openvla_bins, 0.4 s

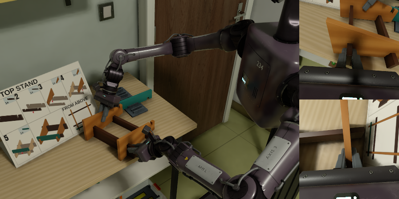R -215 84 1300, -29 94 18, -81 -35 47, 12. L -70 198 1171, -69 13 71, 58 -49 65, 12. Base. Camera 904, 0 -81 -59

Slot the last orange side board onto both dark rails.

128 135 133 128 128 128 1 128 128 128 128 128 128 0 128 128 128
